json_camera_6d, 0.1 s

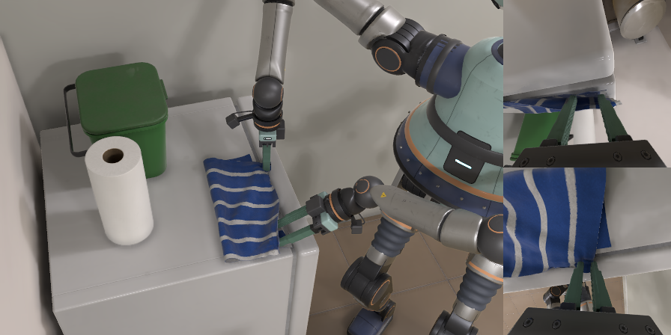R 36 -9 1498, 0 68 73, -1 -73 68, 12. L 61 147 1348, -80 42 43, 3 74 -67, 40. Camera 1113, 1 -67 -74
{"right": {"position": [0.036, -0.009, 1.498], "rotation": [-1.000, 0.006, -0.006, -0.009, -0.733, 0.681], "gripper": 0.012}, "left": {"position": [0.061, 0.147, 1.348], "rotation": [0.605, 0.522, 0.601, 0.027, 0.742, -0.670], "gripper": 0.040}}

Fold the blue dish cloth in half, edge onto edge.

{"right": {"position": [0.036, -0.005, 1.499], "rotation": [-1.000, 0.006, -0.006, -0.009, -0.733, 0.681], "gripper": 0.007}, "left": {"position": [0.061, 0.148, 1.350], "rotation": [0.610, 0.517, 0.600, 0.027, 0.743, -0.669], "gripper": 0.040}}
